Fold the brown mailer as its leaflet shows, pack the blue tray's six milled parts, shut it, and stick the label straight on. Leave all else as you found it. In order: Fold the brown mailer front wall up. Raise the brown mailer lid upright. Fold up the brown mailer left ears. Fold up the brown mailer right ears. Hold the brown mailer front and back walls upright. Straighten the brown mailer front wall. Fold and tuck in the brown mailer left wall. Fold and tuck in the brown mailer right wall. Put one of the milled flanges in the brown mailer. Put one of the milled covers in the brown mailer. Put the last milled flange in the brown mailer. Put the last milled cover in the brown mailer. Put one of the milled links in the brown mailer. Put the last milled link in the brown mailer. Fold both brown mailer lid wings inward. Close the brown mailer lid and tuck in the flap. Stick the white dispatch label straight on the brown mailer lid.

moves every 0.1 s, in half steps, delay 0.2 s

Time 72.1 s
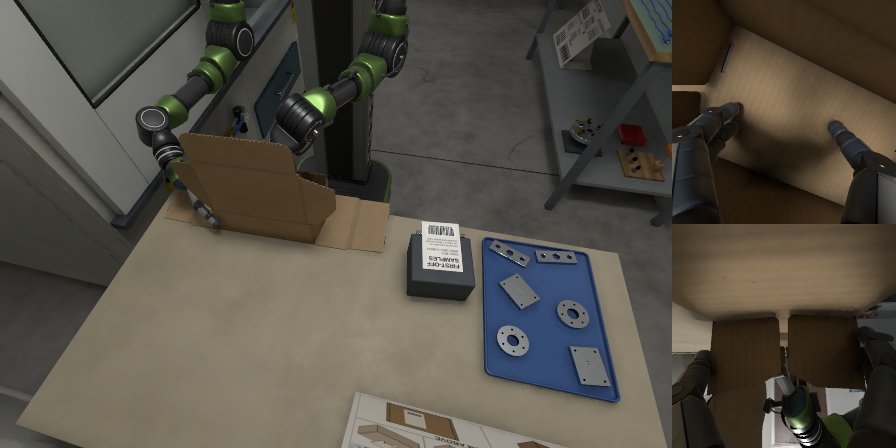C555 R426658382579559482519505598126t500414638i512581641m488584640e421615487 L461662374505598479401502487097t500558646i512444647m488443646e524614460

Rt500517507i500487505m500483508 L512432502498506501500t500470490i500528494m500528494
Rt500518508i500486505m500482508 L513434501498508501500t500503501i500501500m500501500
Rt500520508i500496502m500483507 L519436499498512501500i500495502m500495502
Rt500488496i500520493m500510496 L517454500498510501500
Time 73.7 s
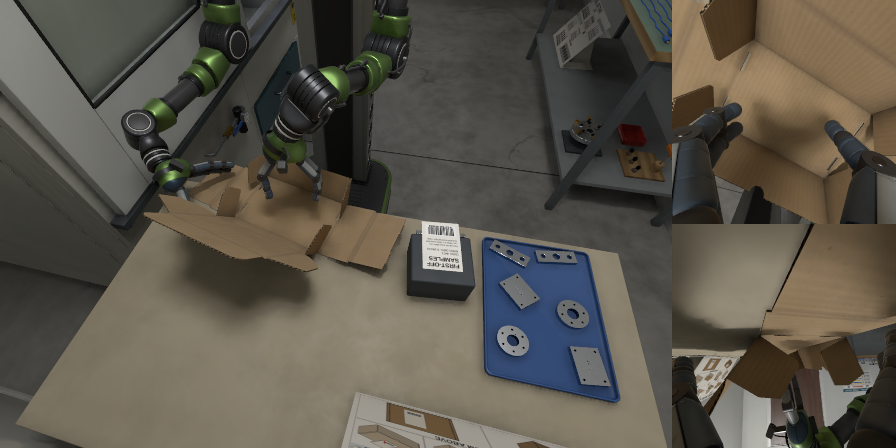C555 R418660382579561489512503599126t500397627i512602629m488602629e416612481 L468647373501597478400502505097t500558646i512444647m488443647e525614458

R482504492506486504500 L510522498
R484504491504486505500 L507528497499506498500
R486506491504484505500 L504534500
R486506493505484507500 L503538501
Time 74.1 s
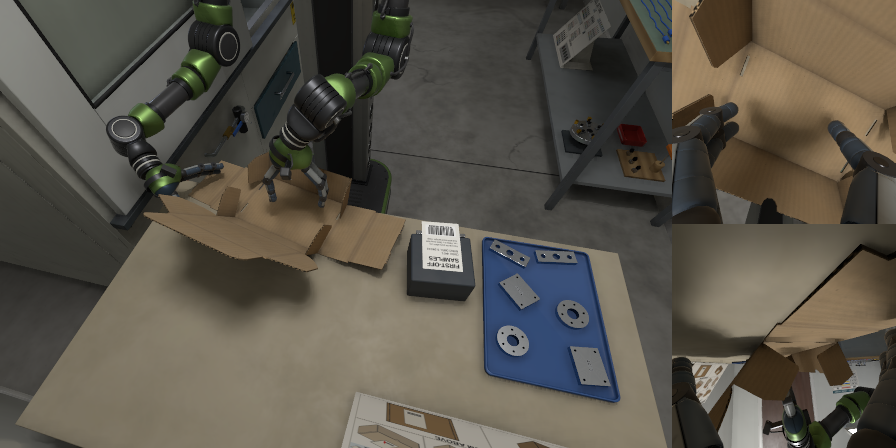C555 R414661381578563496505500600126t500397627i512601629m488602629e413610476 L470650372500598478401502512099t500559646i512443647m488442646e526614458

R488506492507486506500 L501538502
R488504492506486504500 L501538502
L501542504
R497500499501496502500 L501542504
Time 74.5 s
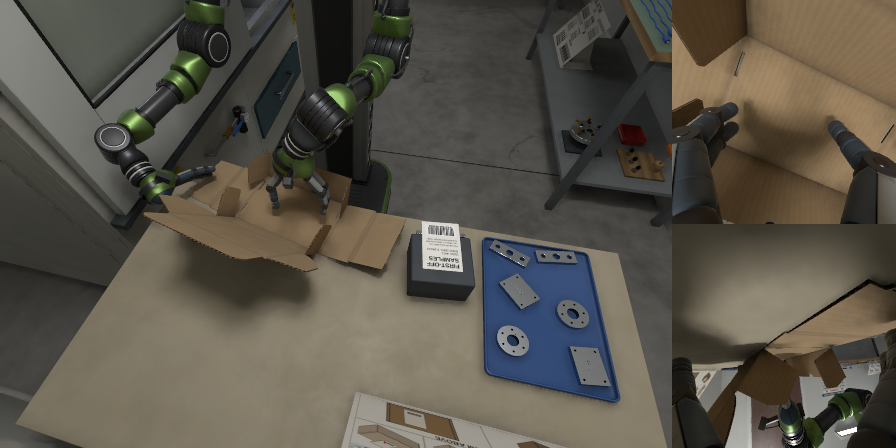C555 R411662380576565507494496600126t500397627i512601629m488602629e408606467 L471657372500598478401503513099t500559646i512443647m488442646e526614459

L501530504
L503516503
hold
Lt500501500
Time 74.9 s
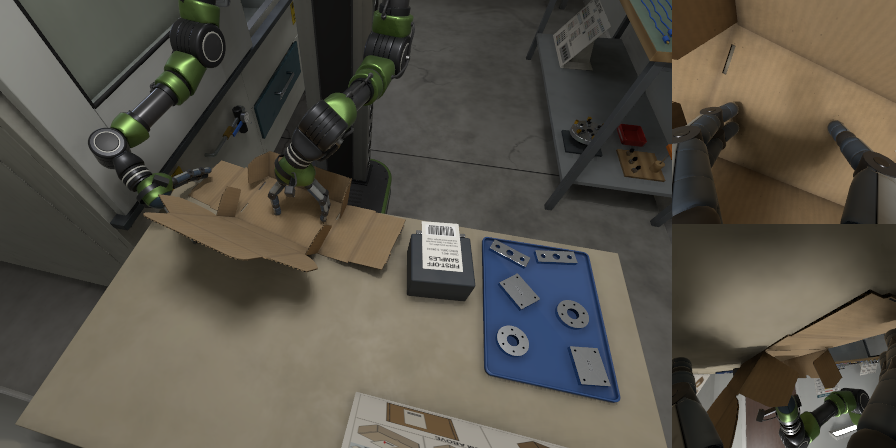C555 R411662379575566510491495600126t500397627i512601629m488602629e408605465 L470662372499597477401502513099t500558646i512443647m488442646e527614459

Lm500500501
L503514503502498499500
L498514505502494499500
L492516507502490499500m500501501
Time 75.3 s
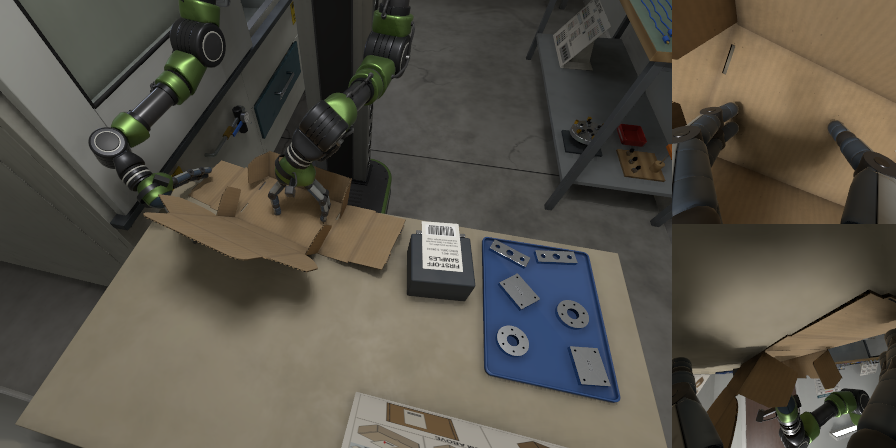C555 R411662379575566510491495600126t500397627i512601629m488602629e407605465 L470662372499597478401502513099t500558646i512443647m488442646e527614459

L485516510502484499500t500502500
L480516514501480497500
L475516514501476497500m500505501
L474516515501476497500t500504500m500507502
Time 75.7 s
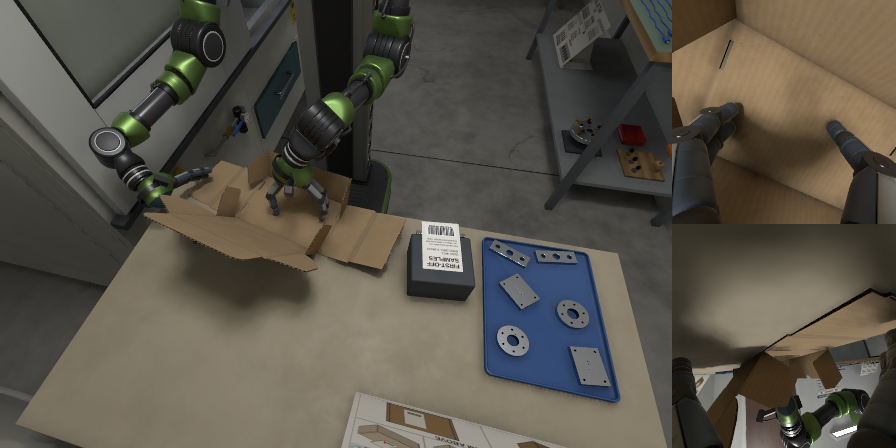C555 R411662379575566510491495600126t500397627i512601629m488602629e408605465 L469662372500598478400502507100t500557646i512443647m488438646e526614459

L474516515501476497500
L474518515501478497500t500505500m500509502
L480518514501482497500t500505499m500510501
L484518513501486497500t500505499m500512501
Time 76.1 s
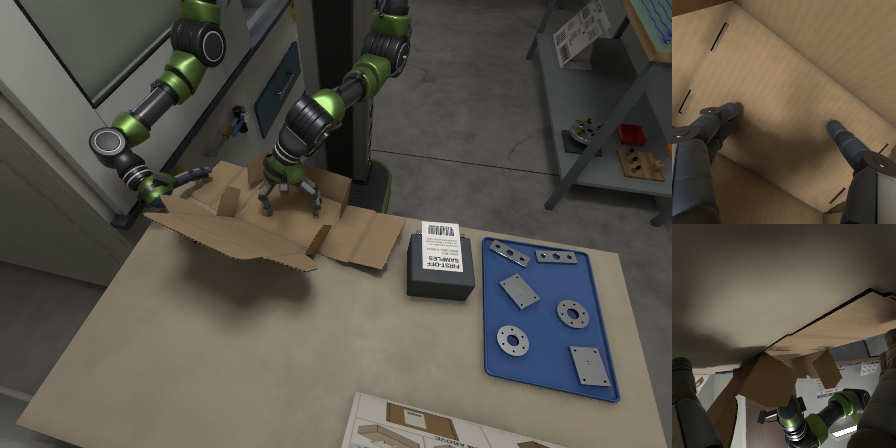C555 R411662379575566510491495600126t500397627i512601629m488602629e408605465 L464662374503598478400502492101t500557646i512443647m488436646e525614461

Lt500506499m500512502
Lm500513502
L498516505501498497500m500513502
Lm500514502
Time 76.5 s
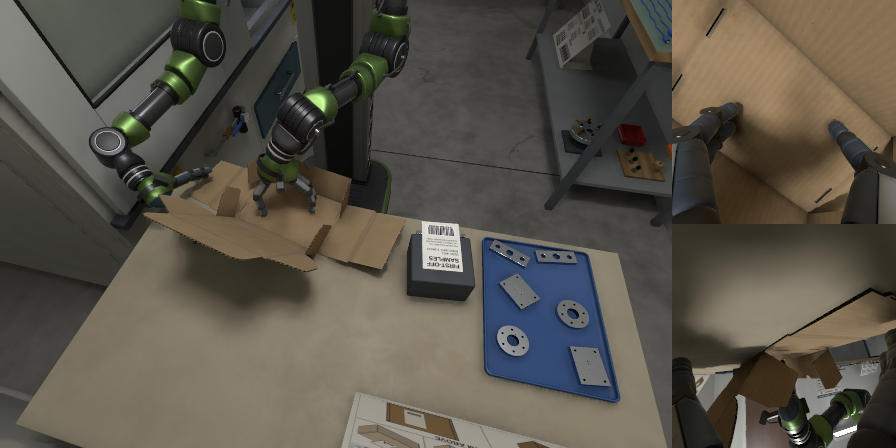C555 R411662379575566510491495600126t500397627i512601629m488602629e407605465 L462662375505598479401502486103t500561645i512443647m488438646e524614461

L500516504t500502500m500514502
Lt500501500
L501510504499502498500t500496501i500504500
L513480499492514490500t500487501i500512500m500516501
L525448497484532482500t500486501m500515501
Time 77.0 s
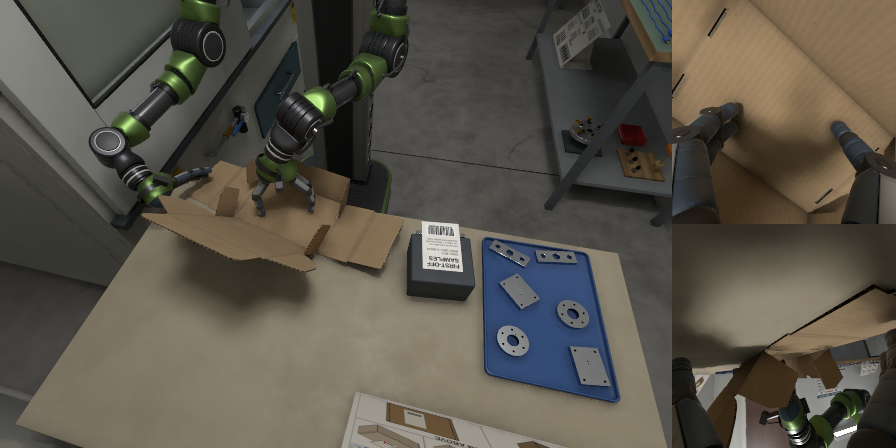C555 R411662379575566510492495600126t500397627i512601629m488602629e407605465 L461662375506598479401502486103t500562645i512443647m488440646e524614461

L538428492474550474500t500488500i500512500m500512500
L543432489470560469500t500489500i500512500m500512500
L541448490470566467500t500489500i500512500m500512500
L534458493470570469500t500488500i500512500m500512500
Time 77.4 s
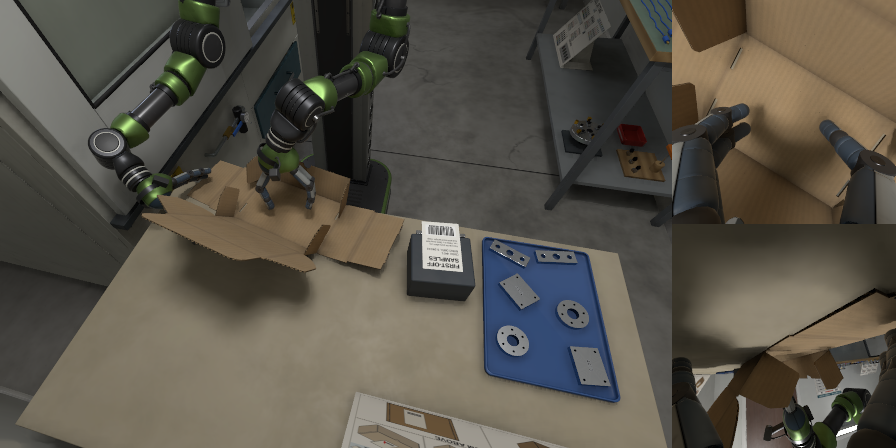C555 R410663379575565510492495600126t500397627i512601629m488602629e407605465 L466654374510594466401513506074t500548646i512456647m488457647e525615462

L526466496473572470500t500488500i500512500m500512500
L522470500474572472500t500488500i500512500m500511500
L515474505476572471500t500489500i500505500m500505500
L511476511476574473500t500494500i500504500m500504500
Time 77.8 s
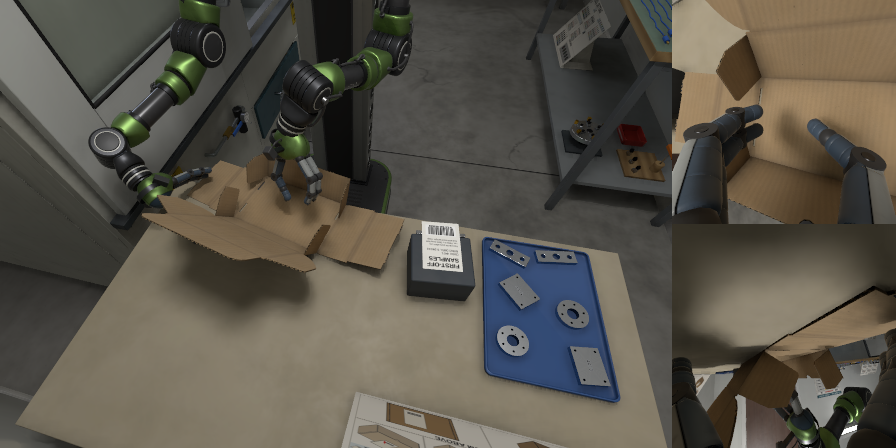C555 R411662379575566510492495600126t500397627i512601629m488602629e408605465 L472646372507582443420538546041t500531646i512473647m488473647e528615466

L505478517480576476500t500495499i500505499m500505499
L501482525482576477500t500486495i500514496m500513496
L498486533483578479500t500499500i500501500m500501500
L497486542486578480500m500496501
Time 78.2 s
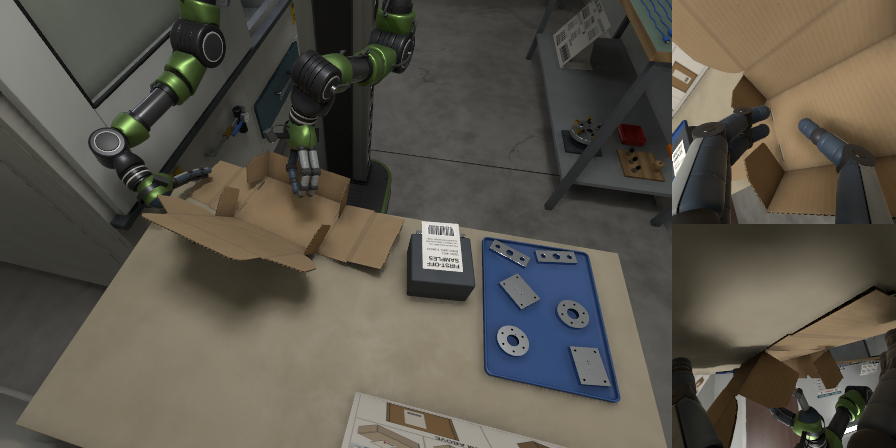C555 R411662379575566510491495600126t500397627i512601629m488602629e408605465 L473642374489574433456557569023t500521644i512481646m488481645e531616469

L497488553488580481500i500494502m500494502
L499490563489580483500
L502494577492580486500
L507500588495576487500
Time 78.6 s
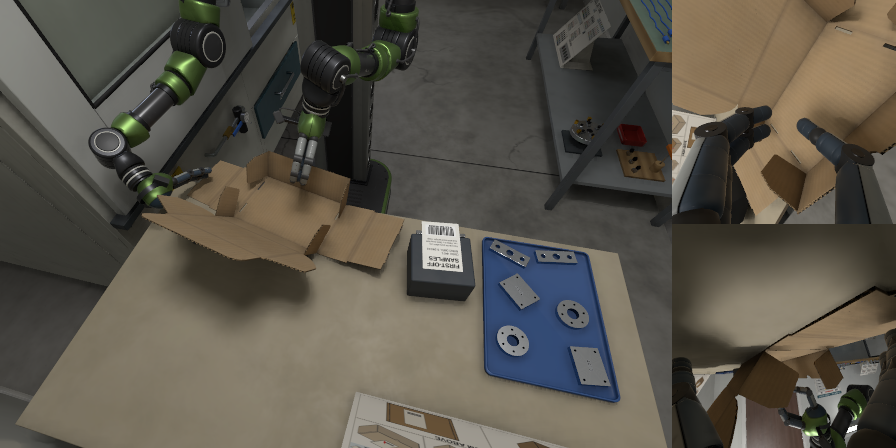C555 R411662379575566510491495600126t500397627i512601629m488602629e408605465 L472639383465571438500566575029t500523645i512478647m488478647e534616474

L515516593496558491500
L519534585498536494500
L511548554
L497552519500506500500
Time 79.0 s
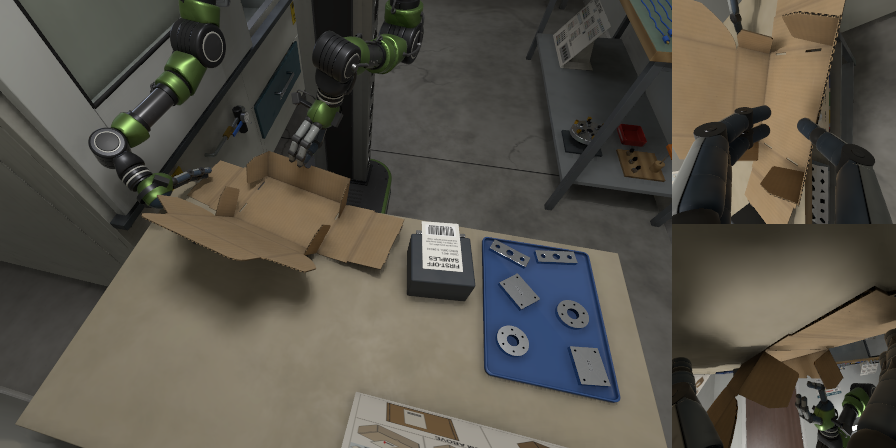C555 R411662379575566510491495600126t500397627i512601629m488602629e408605465 L474642399449572453532567567029t500524646i512478647m488477647e539616484

L487554494
L484550487
L490534491
hold
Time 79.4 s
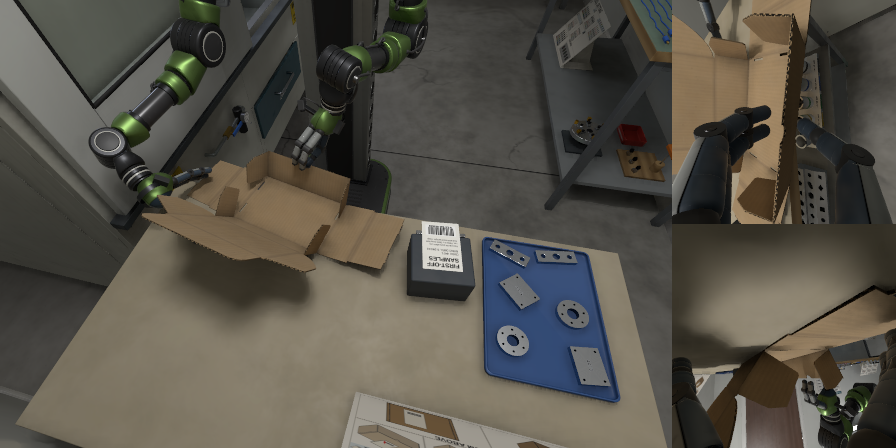C555 R411662379575566510492495600126t500397627i512601629m488602629e407605465 L472650400447572454534567566029t500524646i512478647m488477647e541616486

hold
hold
L501500502
Lt500496500i500505500m500504500
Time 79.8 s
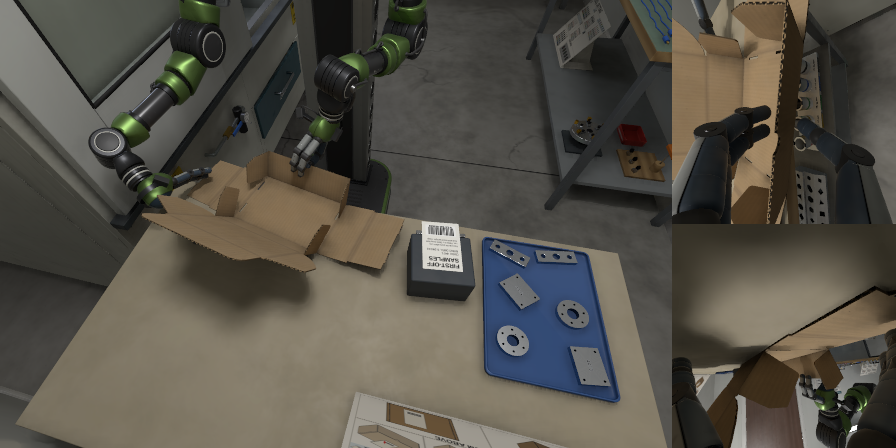C555 R411662379575566510491495600126t500397627i512601629m488602629e408605465 L471653400447572454533567566029t500524646i512478647m488477647e541616485

Lt500495500m500505500
Lt500495500i500506500m500505500
Lt500495500i500506500m500505500
Lt500495500i500506500m500505500
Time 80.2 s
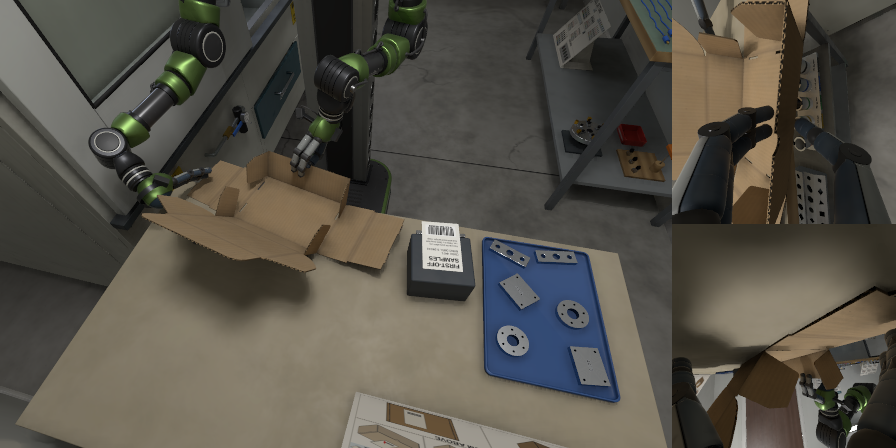C555 R411663379575566510492495600126t500397627i512601629m488602629e408605465 L471654399447572454533567566022t500520646i512481647m488481647e541616485

Lt500495500i500506500m500505500
Lt500495500i500506500m500505500
Lt500495500i500506500m500505500
Lt500495500i500506500m500505500
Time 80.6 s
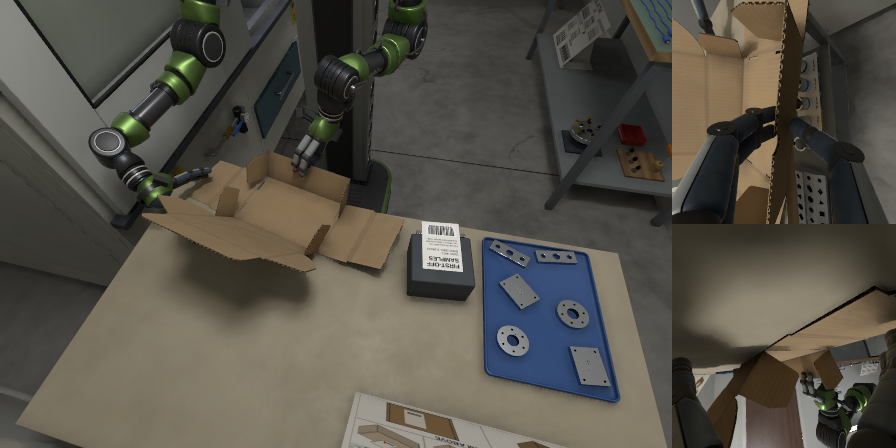C555 R411662379575566510492495600126t500397627i512601629m488602629e408605465 L471654400447572454533567566008t500513646i512489647m488487647e541616485

Lt500495500i500505500m500506500
Lt500500499i500501499m500506500
Lt500496498i500505498m500502499
Lt500491496i500509496m500504497
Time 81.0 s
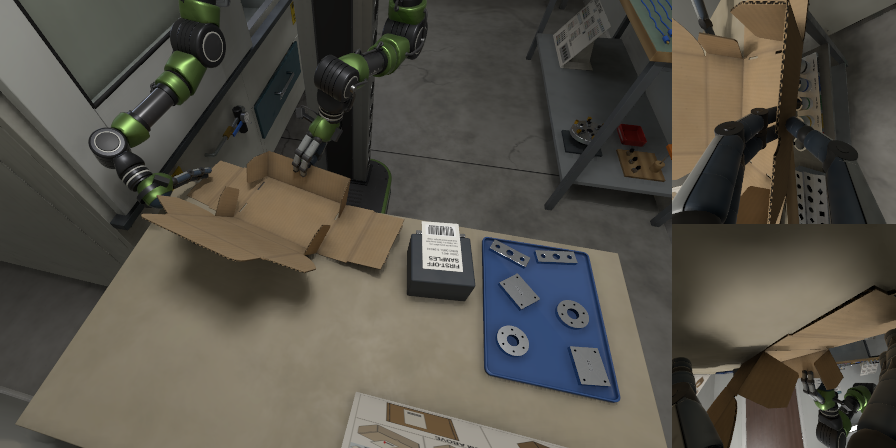C555 R411662379575566510492495600126t500397627i512601629m488602629e408605465 L471653400447572454533567566001t500510646i512492648m488493647e541616485

Lt500486494i500512495m500507496
Lm500507496
Lm500508496
Li500512494
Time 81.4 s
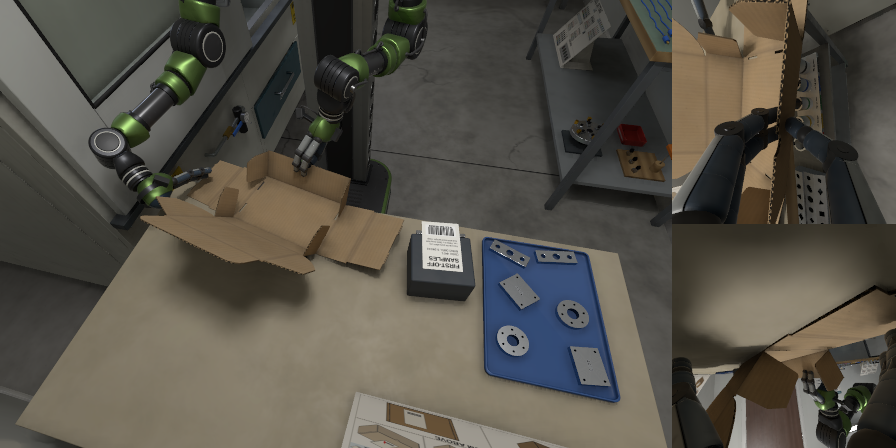C555 R411662379575566510492495600126t500397627i512601629m488602629e408605465 L471654400447572454533567566000t500509645i512493647m488494646e541616485

hold
Li500512495m500507497
hold
hold
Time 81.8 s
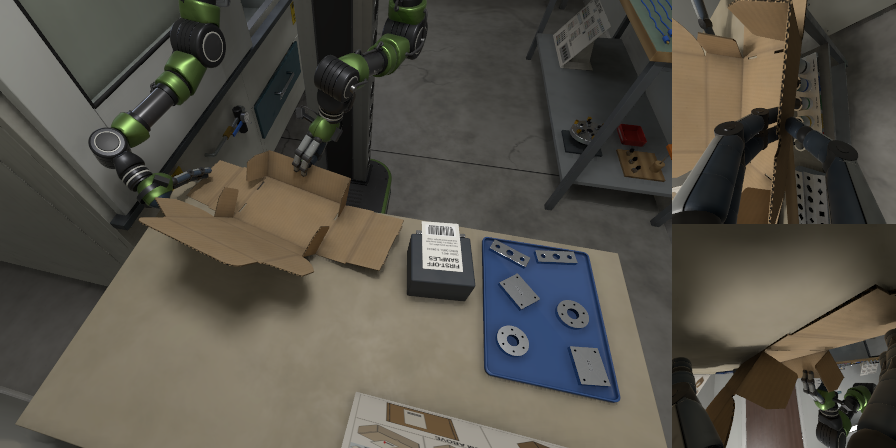C555 R411662379575566510492495600126t500397627i512601629m488602629e408605465 L471654400447572454533567566000t500509645i512493647m488494646e541616485

hold
hold
L503498501
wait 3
L493498505501496497500
L485496506503492497500
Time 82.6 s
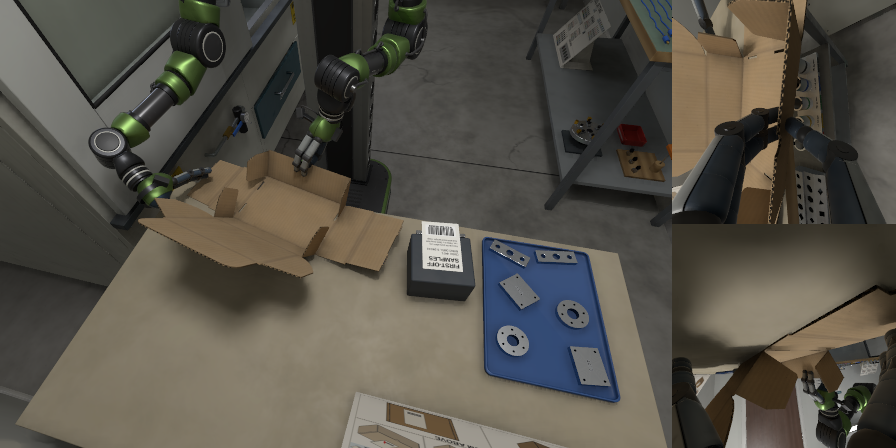C555 R411662379575566510492495600126t500397627i512601629m488602629e408605465 L471653399447572454533567566000t500509645i512493647m488494646e541616485

L471496507504486499500
L461498509502482499500
L454500509500478500500
L452500510498476501500
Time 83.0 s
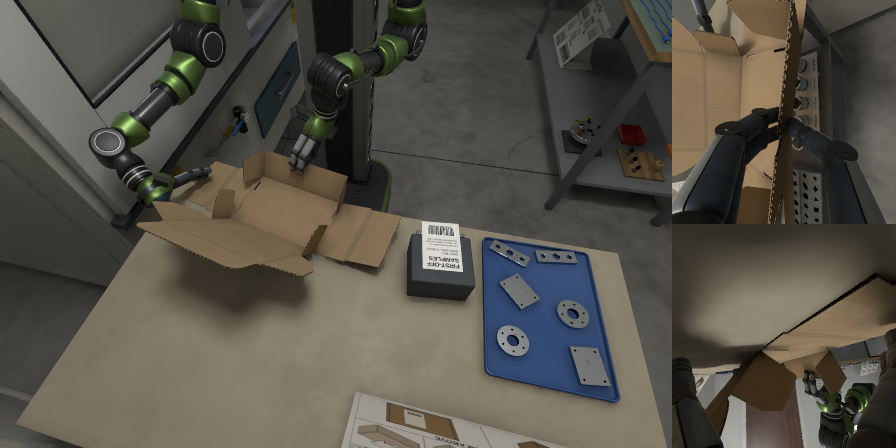C555 R411662379575566510492495600126t500397627i512601629m488602629e408605465 L467653400452573452529565570000t500509645i512493647m488494646e540616483

L454500509498476501500
L456500509500478500500
L466500507500484500500
L474498506501488502500
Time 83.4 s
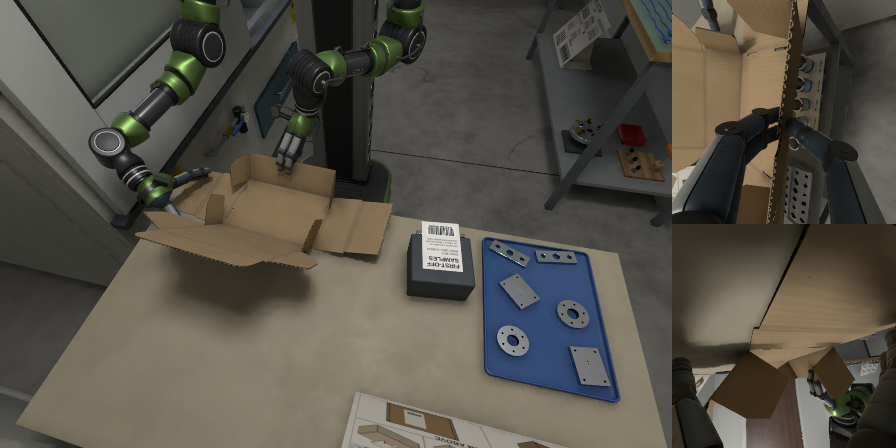C555 R411662379575566510491495600126t500397627i512601629m488602629e408605465 L459654402460573445519566573000t500509645i512493647m488493646e538617480

hold
hold
hold
hold
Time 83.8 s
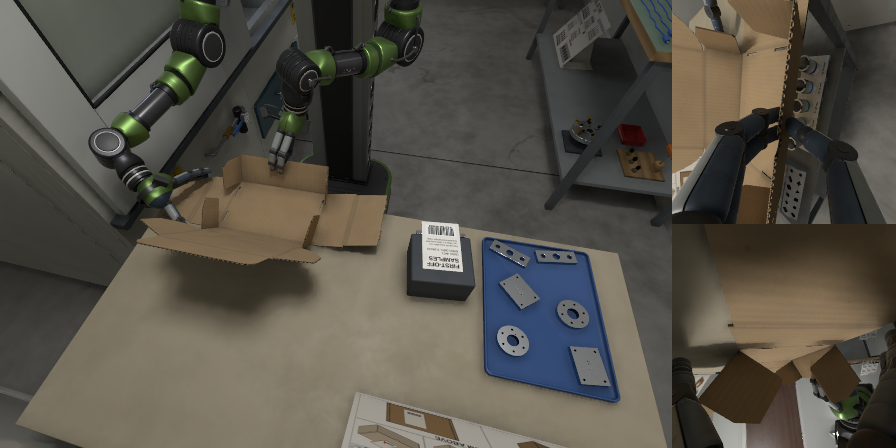C555 R411662379575566510491495600126t500397627i512601629m488602629e408605465 L455653402462573443514565574000t500509645i512493647m488493646e537617479

Lt500494497i500506497m500504498
Lt500499500i500501500m500501500
Lt500501500i500499500m500498500
Lt500503500i500497500m500497500
Lt500504500i500496500m500496500
Lt500508500i500491500m500492500
Lt500515500i500484500m500485500
Lt500521500i500478499m500478500
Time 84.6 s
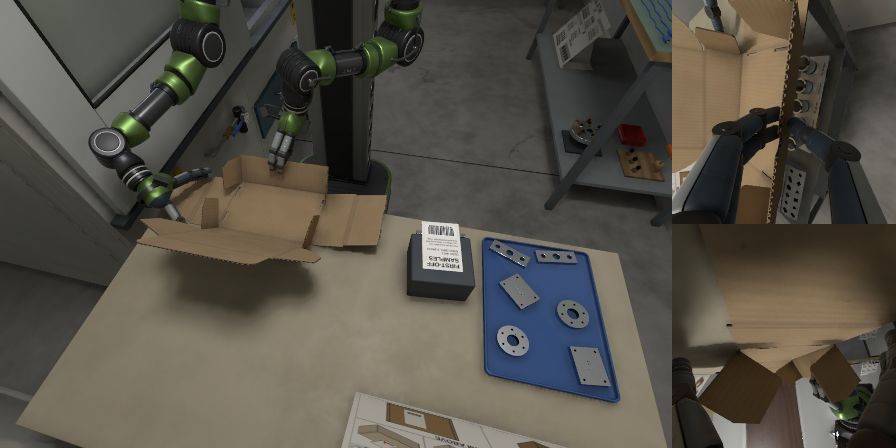C555 R411662379575566510492495600126t500397627i512601629m488602629e408605465 L456653402462573443514565574007t500513646i512490647m488490646e537617479

Lt500525500i500474499m500474500
Lt500526500i500473500m500472500
Lt500526500i500474500m500473500
Lt500517500
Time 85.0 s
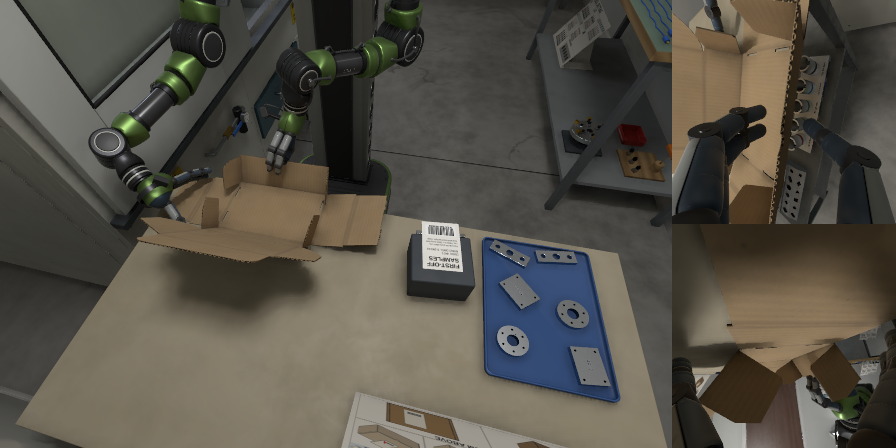C555 R411662379575566510492495600126t500397627i512601629m488602629e408605465 L456653402462573443514565574057t500538646i512464647m488465647e537617479

hold
hold
L504490505498502501500
L509472512496504500500i500499500
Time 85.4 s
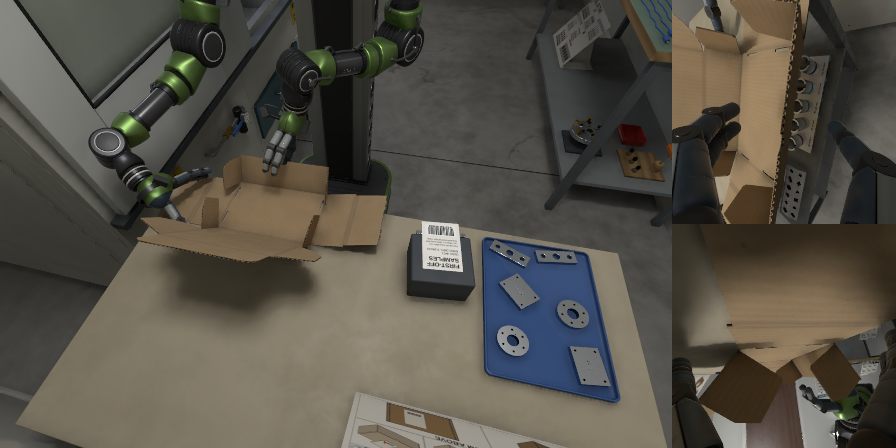C555 R411662379575566510492495600126t500397627i512601629m488602629e408605465 L456653402462573443514565574099t500559646i512443647m488443647e537617479

L514456518494506500500
L517448521492506501500
L519450505496490506500
L519450477501462513500
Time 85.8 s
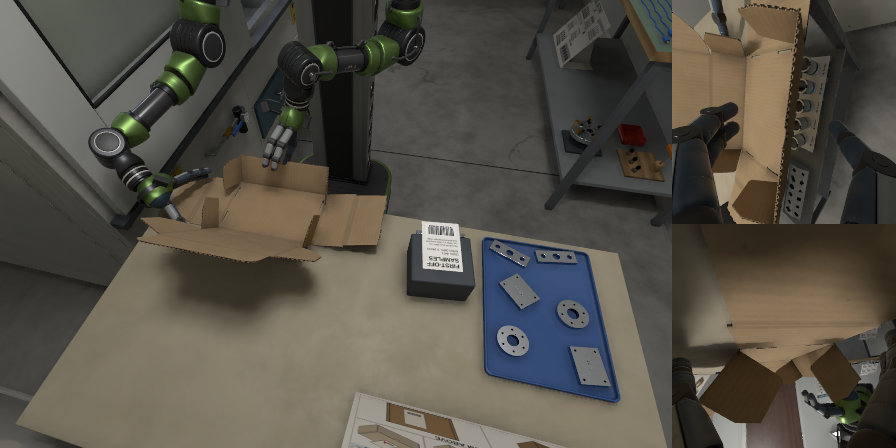C555 R411663379575566510491495600126t500397627i512601629m488602629e408605465 L457648404461571442516567572100t500559646i512442647m488442647e539617481

L520458451509436518500
L517468440513422521500
L517480440518418523500
L517488444518418525500
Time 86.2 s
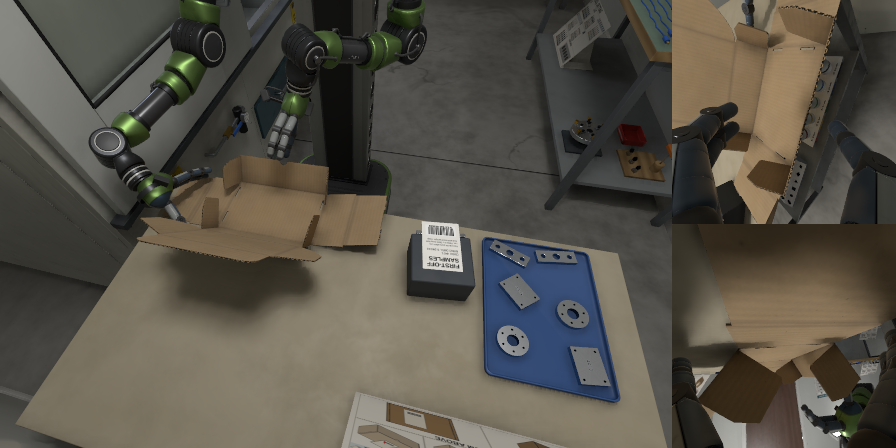C555 R411662379575566510492495600126t500397627i512601629m488602629e407605465 L460641401468570436498567574100t500559646i512442647m488442647e538617480

L517492450521418526500
L515494456523420525500
L512496459525420526500
L507498463526422528500
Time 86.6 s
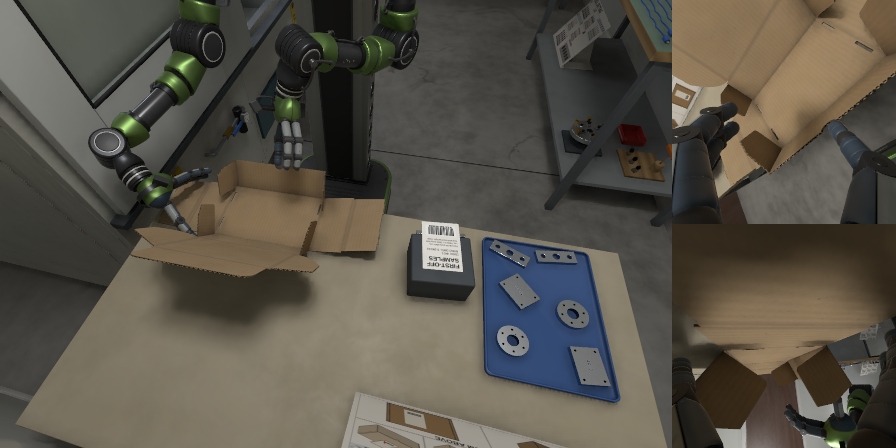C555 R411663379575566510492495600126t500397627i512601629m488602629e408605465 L463638390492575434451555568100t500560646i512442647m488442647e532616474

L502498467527422530500
L497498471530424531500
L493500472532426532500
L488502475533426534500
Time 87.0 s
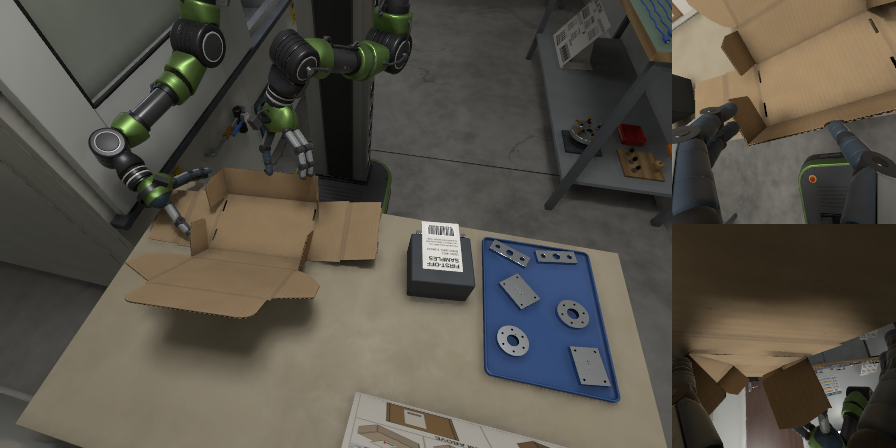C555 R411663379575566510492495600126t500397627i512601629m488602629e408605465 L465638383508585448416534542100t500559646i512442647m488442647e527615467

L485520474530436531500
L482548471525450525500
L485582474517468517500t500500499
L493606481508484510500
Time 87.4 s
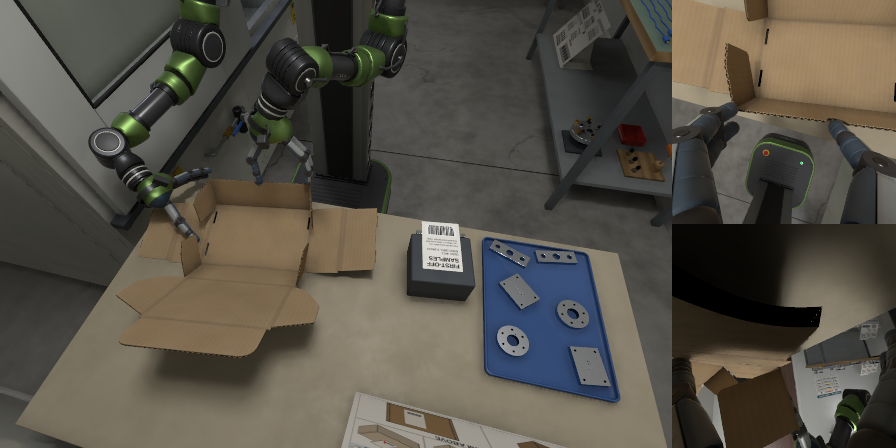C555 R411662379575566510492495600126t500397627i512601629m488602629e408605465 L462641378508596473400508500100t500559646i512442647m488442647e523614459

L500598494501494504500
L504560500
L503524503
hold
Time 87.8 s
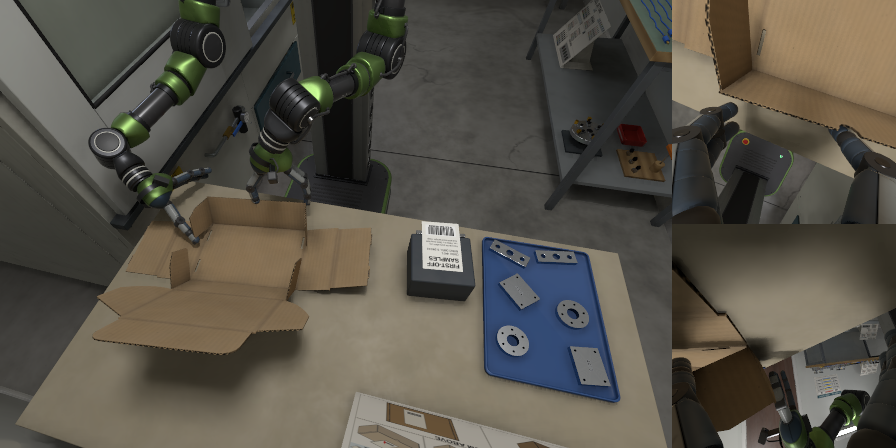C555 R411663379575566510492495600126t500397627i512601629m488602629e408605465 L460658375505598480401503489100t500559645i512442647m488442647e523614459

hold
hold
R500498500 L504468526
R498498501 L505436545
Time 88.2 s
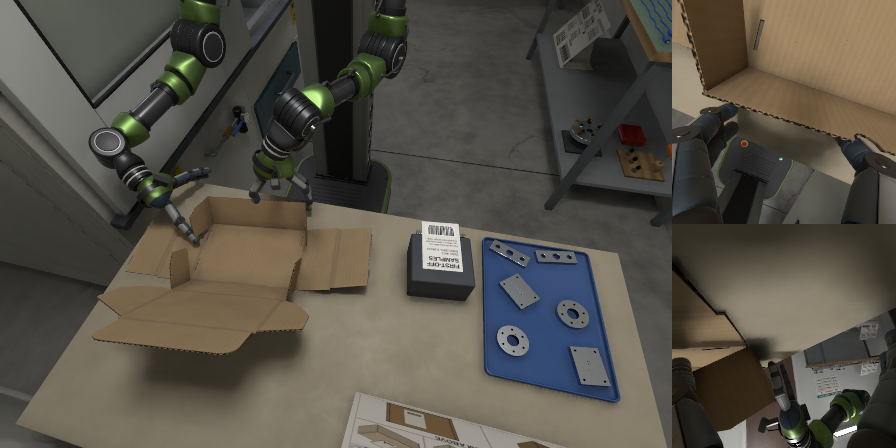C555 R411663379575566510492495600126t500397627i512601629m488602629e408605465 L460659375505598479401503490100t500559645i512442647m488442647e524614460

R496496501 L504406543500502500500
R497496503 L497396520500504500500
R496498501 L479404485503514501500
L458424452505524502500
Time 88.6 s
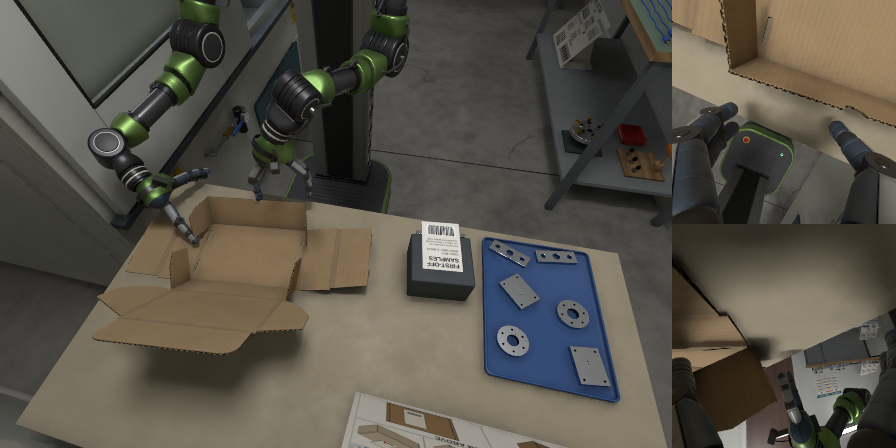C555 R410662379575566510491495600126t500397627i512601629m488602629e407605465 L461648381505598478401503490100t500559645i512442647m488442647e524614462

R496498500500502500500 L444454428505532502500
R496498501 L437480417505536502500
R497498503 L440508414505534502500
R497498503 L451530418503530503500
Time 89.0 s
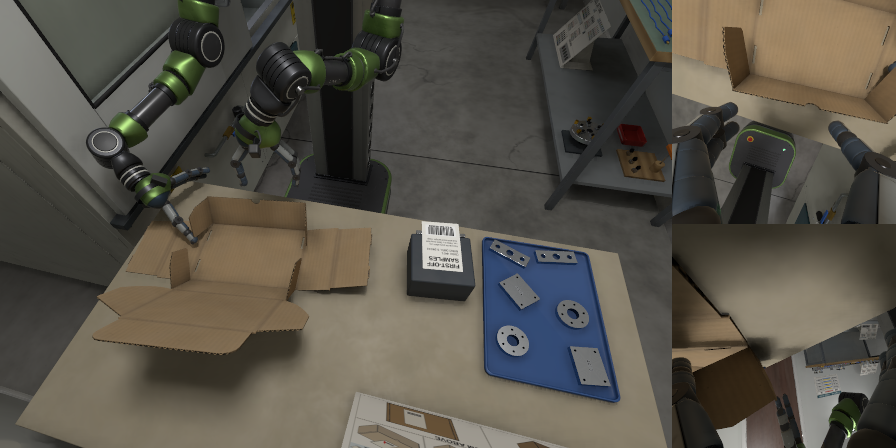C555 R409662379575565509492495600126t500397627i512601629m488602629e407605465 L453636372501598480400502505100t500559645i512442647m488442647e515609447

L469562439501518504500
R498496501 L486588465
R498496501 L499608492
R497496503500502500500 L504606509
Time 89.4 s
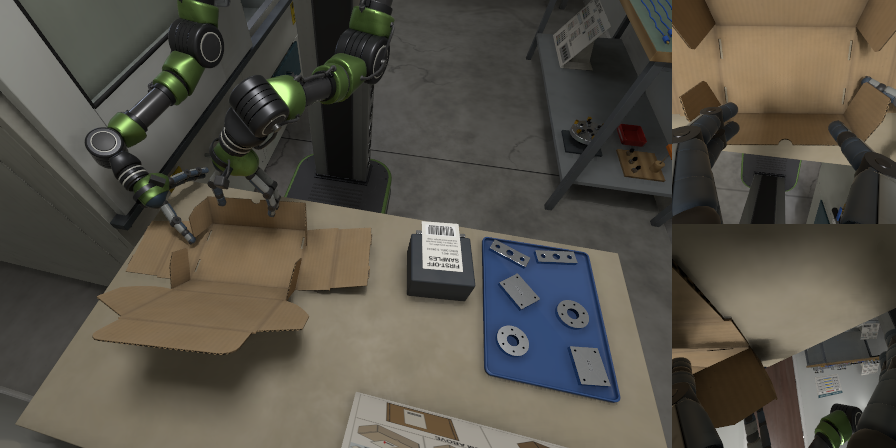C555 R408662379575565509492495600126t500397627i512601629m488602629e407605465 L445641359497599483402501521100t500559645i512442647m488442647e510602437

L505580524
L505544530
L506516526
hold
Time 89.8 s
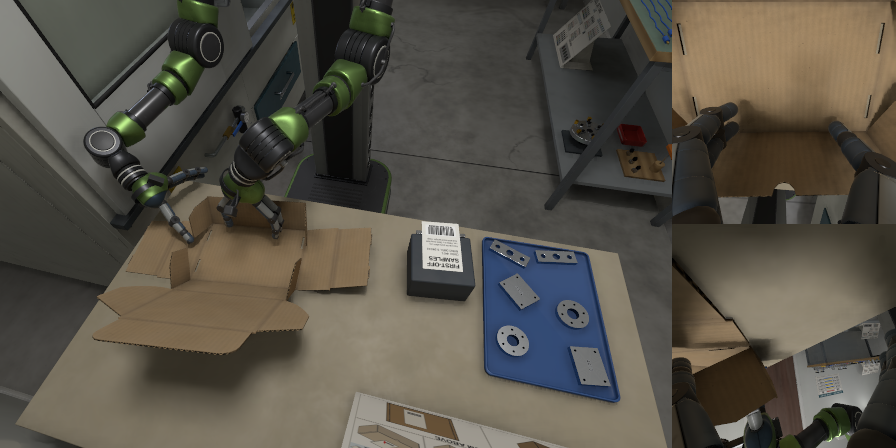C555 R408662379575565509493495600126t500397627i512601629m488602629e406605465 L444659359496599483402500522100t500559645i512442647m488442647e510603438

hold
hold
hold
hold
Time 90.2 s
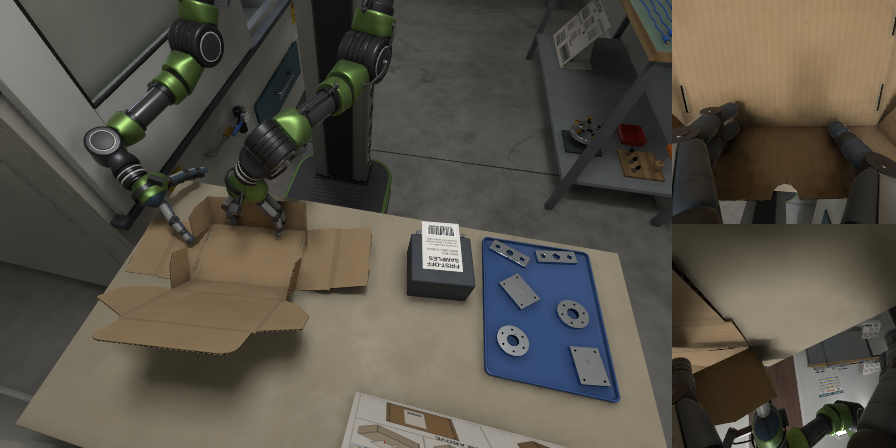C555 R408662379575565508493495600126t500397627i512601629m488602629e406605465 L445661362496598483402500521100t500559645i512442647m488442647e512605441

hold
R503496501
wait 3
L507498517500502500500
L513500533500504500500
L520500557500504500500
L525500570500506500500
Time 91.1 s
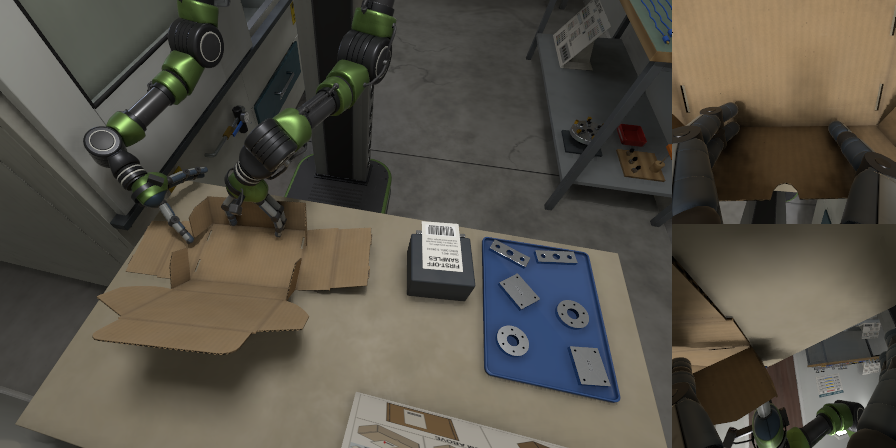C555 R408662379575565508493495600126t500397627i512601629m488602629e406605465 L445661363496598483402500522100t500559645i512442647m488442647e512605441

L530500581500506500500
L530500583500506500500
L530502583500506500500
L529500579500506500500
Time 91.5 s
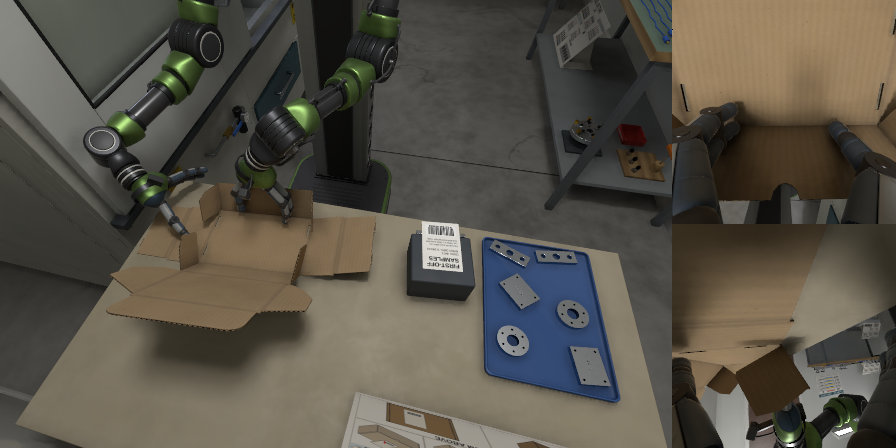C555 R408662379575565508493495600126t500397627i512601629m488602629e406605465 L449661374496598483403500525100t500559645i512442647m488442647e517610451

R501498502 L525500570502506499500
L523500558
L517500543502504499500
L512500530
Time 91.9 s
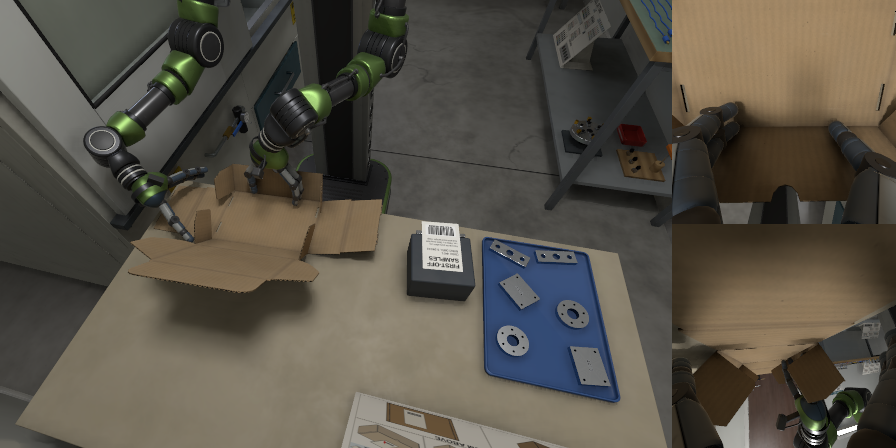C555 R408662379575565508493495600126t500397627i512601629m488602629e406605465 L454661388495598483404500529100t500559645i512442647m488442647e524614462

L507500517
hold
hold
hold
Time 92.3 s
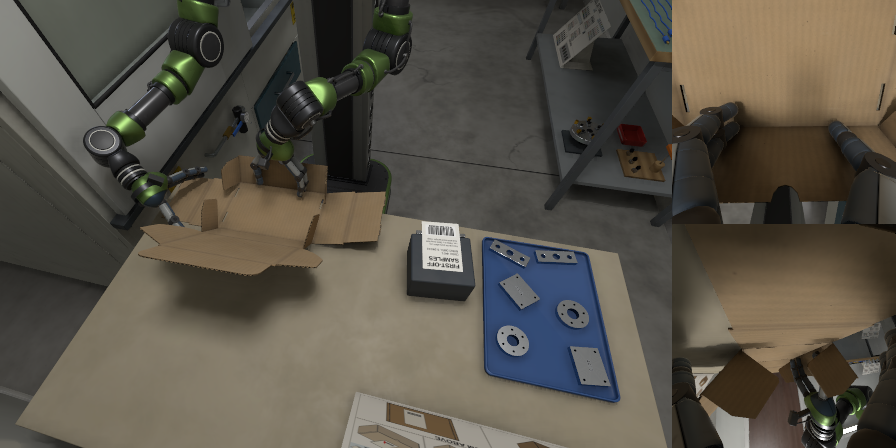C555 R408662379575565508493495600126t500397627i512601629m488602629e406605465 L456661394495598483405500530100t500559645i512442647m488442647e528615467

R506498500 L503494475498490501500t500500501
R509500501 L504492449497478499500
R513500499 L507490437496470500500
R512500497 L512494444496466500500
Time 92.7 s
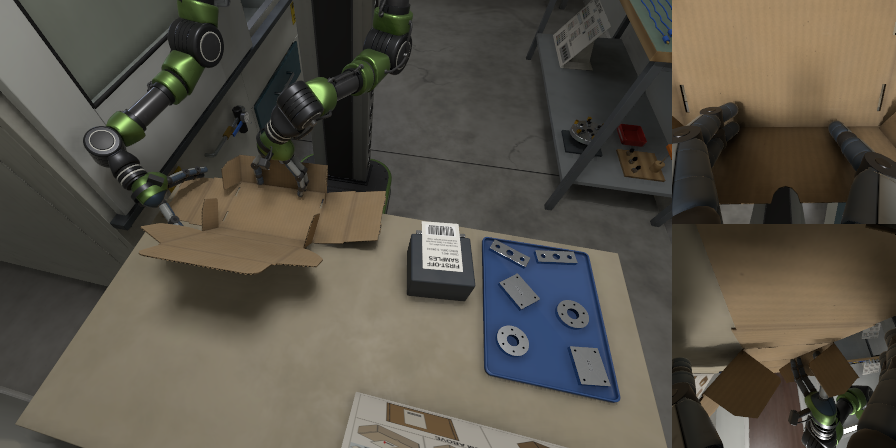C555 R408662379575565508493495600126t500397627i512601629m488602629e407605465 L456661392496598483404500527100t500559646i512442647m488442647e526615465

R512500497 L514496454495464498500
R511500500 L515496462497464497500
R511500500 L516496464495464498500
R514500497 L515500466495466498500
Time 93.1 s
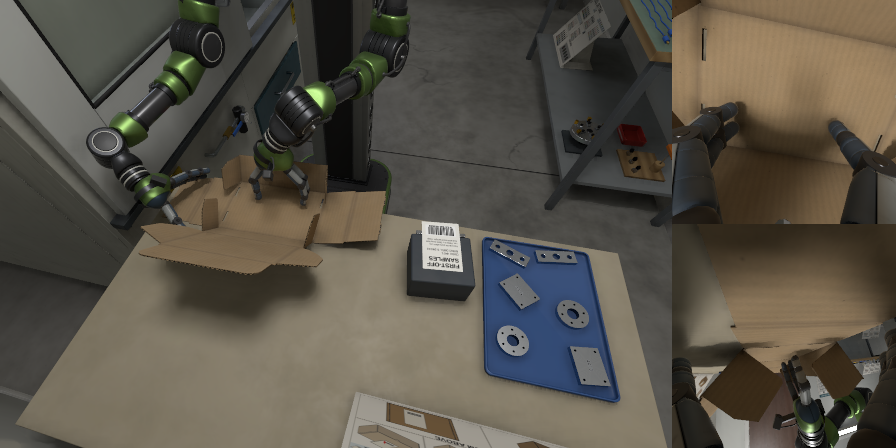C555 R410662378575565508493495600126t500397627i512601629m488602629e407605465 L458660382500598481400501509100t500559646i512442647m488442647e525614462

R521500494 L511518479497476499500
R531500492 L507530491
R541500490 L504528499
R548500490
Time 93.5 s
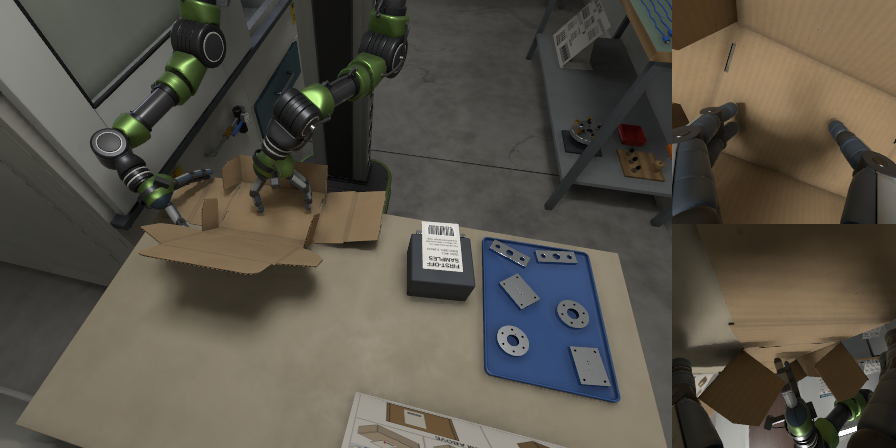C555 R412663378575565508493495600126t500397627i512601629m488602629e408605465 L460661376505598479401503489100t500559646i512442647m488442647e524614461

R543498494498502501500 L505518502499500498500
R531496503494504502500 Lt500500499
R520492513492504501500 Lm500501501
R513490523490502502500
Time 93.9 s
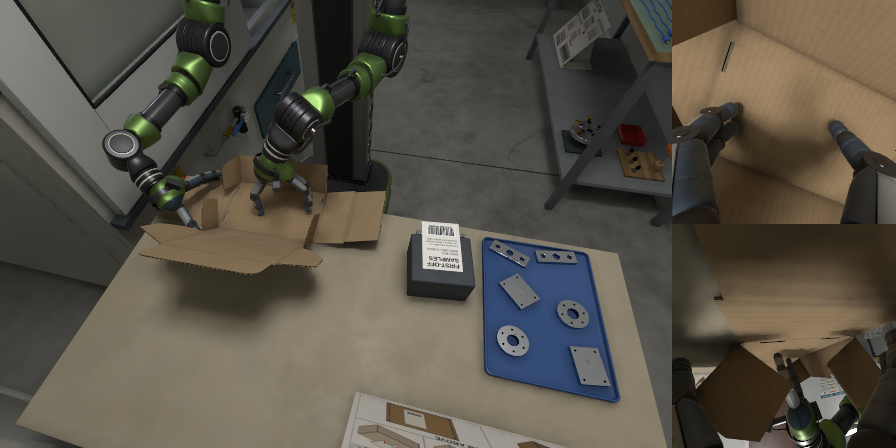C555 R420662376575566508494496600126t500397627i512601629m488602629e412607467 L460662376505598479401502487100t500559646i512442647m488441646e524614460

R511492528486500503500
R512496530484500504500
R514504529482500503500 Lt500500501
R512508525480500504500
